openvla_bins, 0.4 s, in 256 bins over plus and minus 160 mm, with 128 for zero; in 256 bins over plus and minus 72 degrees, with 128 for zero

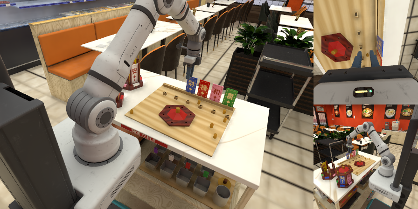R 179 -157 1040, -5 81 58, 53 -47 70, 24. Base. Camera 1528, 6 -81 -58

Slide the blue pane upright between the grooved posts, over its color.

149 114 158 128 128 128 56 128 128 128
